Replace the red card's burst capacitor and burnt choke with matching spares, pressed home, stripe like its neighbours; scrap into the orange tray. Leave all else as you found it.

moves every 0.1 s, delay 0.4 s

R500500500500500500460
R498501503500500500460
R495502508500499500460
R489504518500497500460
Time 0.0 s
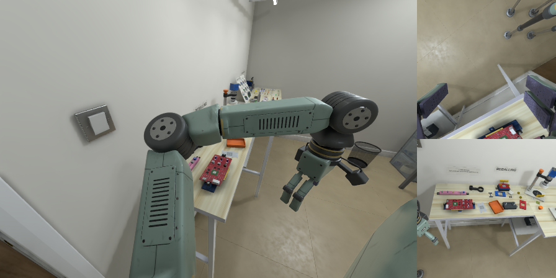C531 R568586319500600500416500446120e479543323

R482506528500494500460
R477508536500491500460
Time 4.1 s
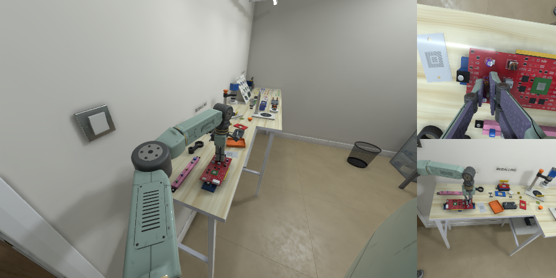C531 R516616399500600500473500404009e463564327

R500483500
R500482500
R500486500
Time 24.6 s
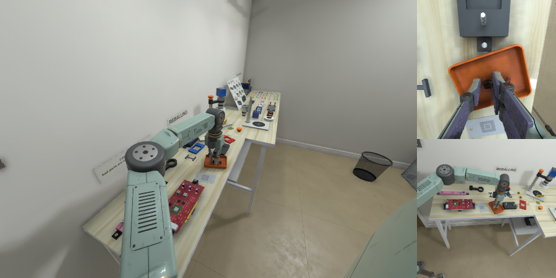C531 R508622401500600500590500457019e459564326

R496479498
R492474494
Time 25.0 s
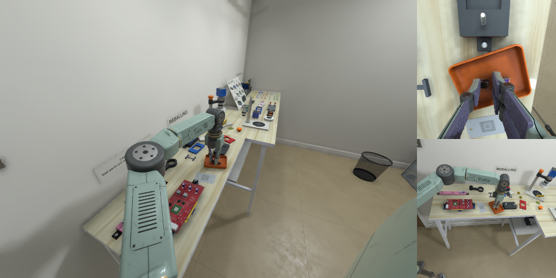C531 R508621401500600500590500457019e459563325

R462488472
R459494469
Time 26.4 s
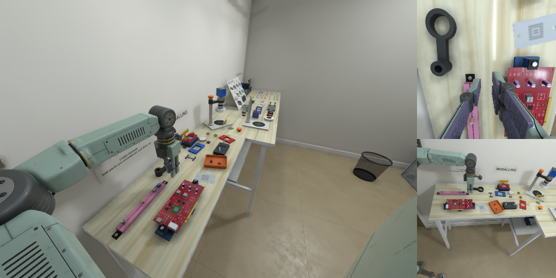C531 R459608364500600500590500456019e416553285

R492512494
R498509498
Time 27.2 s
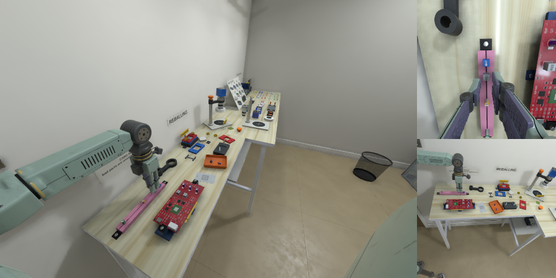C531 R443615352500600500590500456019e408557269

R500511501
R500509500
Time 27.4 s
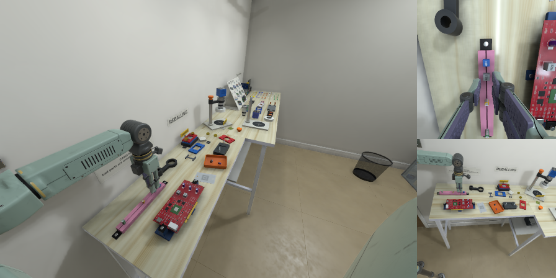C531 R443615352500600500590500456019e408557269

R500506500
Re499504500
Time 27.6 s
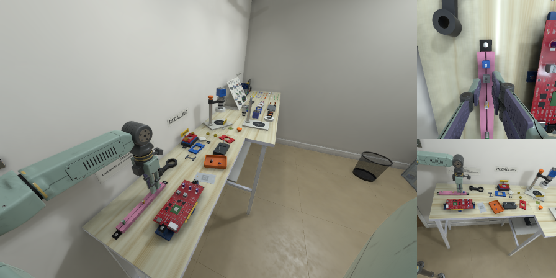C531 R444617352500600500590500456019e408558269

hold
hold
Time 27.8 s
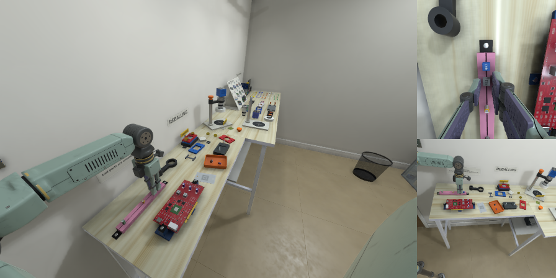C531 R444619353500600500590500456019e408559270

R500500500500499500481
hold
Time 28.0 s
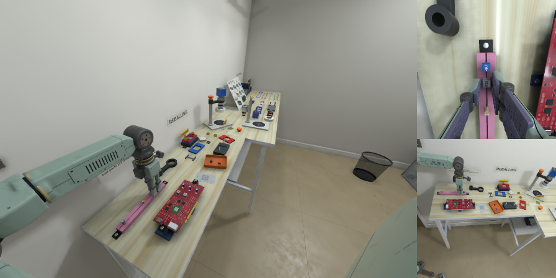C531 R444620353500600500590500456019e408560270

R500500500500500500500
hold
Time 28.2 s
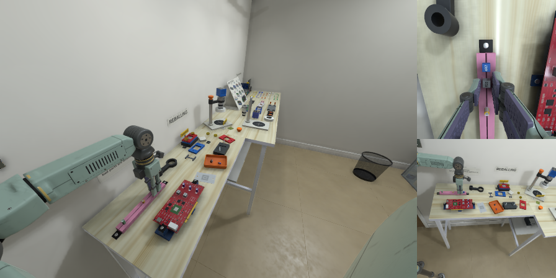C531 R444620353500600500590500456019e408560270

hold
hold
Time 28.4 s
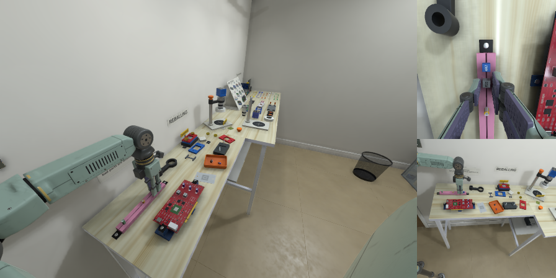C531 R444620353500600500590500457018e408560270

hold
hold
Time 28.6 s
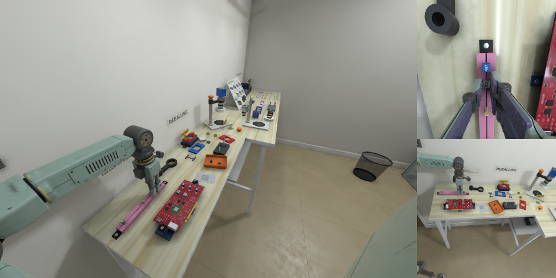C531 R444620353500600500590500457013e408560270

R500494500
R501488500
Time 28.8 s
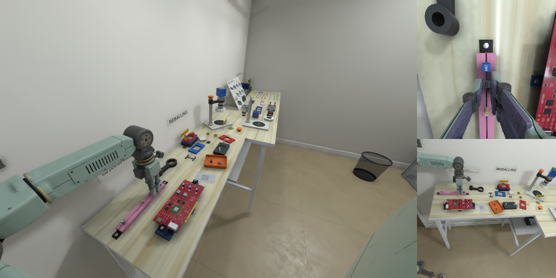C531 R444620353500600500590500457012e408560270

R507480498
R515475496
R529477491
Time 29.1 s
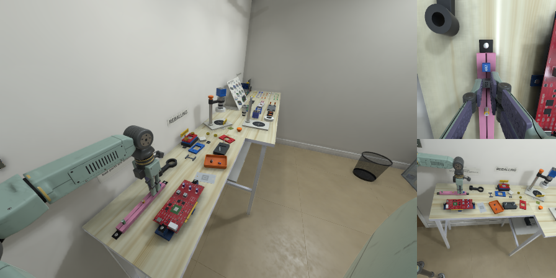C531 R444620353500600500590500457012e408560270

R541485487
R548491486500499500500
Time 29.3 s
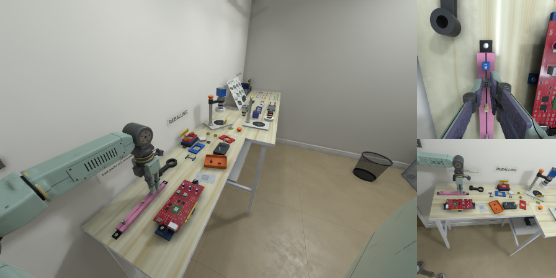C531 R444617353500600500590500457012e408559270

R550497485
R548500486
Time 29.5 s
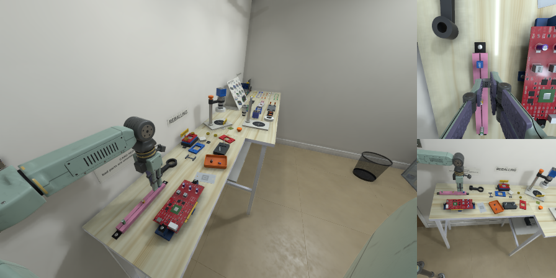C531 R448611351500600500590500457012e409556270

R543502487e506504518
R536504489e503515520
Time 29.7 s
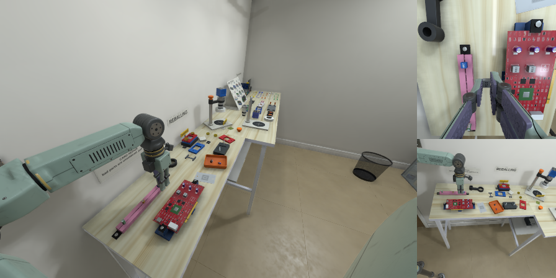C531 R458608348499600500590501457012e410553271

R528506492e503512517
R518509495
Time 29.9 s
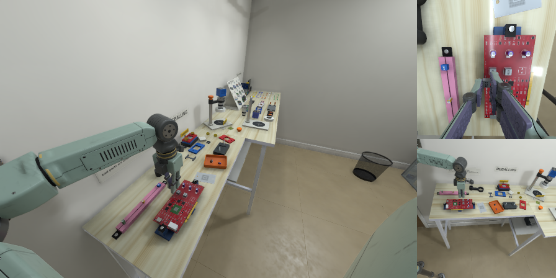C531 R469608345499600500591501458012e412550274

R509511497
R503510499500499499500
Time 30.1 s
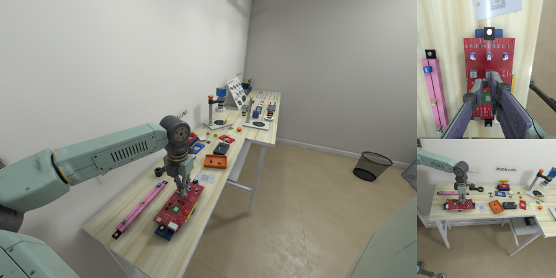C531 R478608342499600500591501458012e414550277

R500508500
R500506500
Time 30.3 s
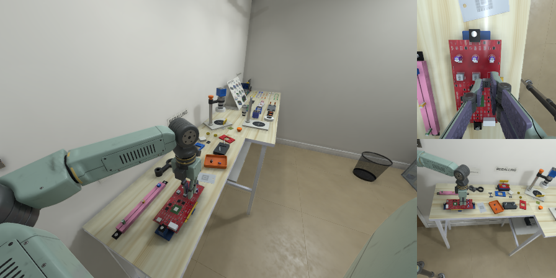C531 R484610340499600500591501458012e415553281

R500503500
hold
